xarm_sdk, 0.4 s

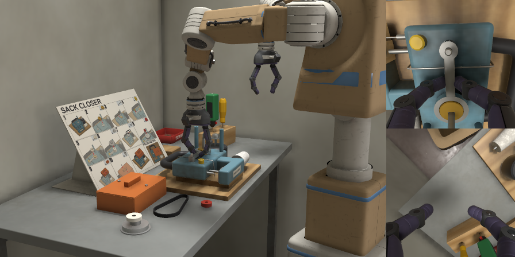R 430 -217 247, 0 0 -100, 48 88 0, 47, tips 0 -32 146, 0 32 147. L 447 154 84, -1 -3 -100, 96 28 -2, 6, tips 0 11 145, 0 -12 146. Base. Camera -506 1296 512, 63 -74 -23, -76 -65 0
right.set_servo_cartesian([430.2, -217.0, 247.3, 180.0, -0.1, 151.1])
right.set_gripper_position(317)
right.move_thumb(0.0, -32.0, 146.1)
right.move_index(0.0, 31.6, 146.7)
left.set_servo_cartesian([446.8, 154.2, 84.2, -178.8, 1.4, 106.1])
left.set_gripper_position(43)
left.move_thumb(0.0, 11.2, 144.9)
left.move_index(0.0, -11.8, 146.1)
base.move(0.0, 0.0, 0.0)

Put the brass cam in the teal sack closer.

right.set_servo_cartesian([430.2, -217.0, 247.4, 180.0, -0.1, 151.1])
right.set_gripper_position(319)
right.move_thumb(0.0, -32.4, 146.1)
right.move_index(0.0, 32.0, 146.8)
left.set_servo_cartesian([446.8, 154.1, 83.6, -178.7, 1.4, 106.1])
left.set_gripper_position(168)
left.move_thumb(0.0, 22.1, 145.3)
left.move_index(0.0, -22.8, 146.4)
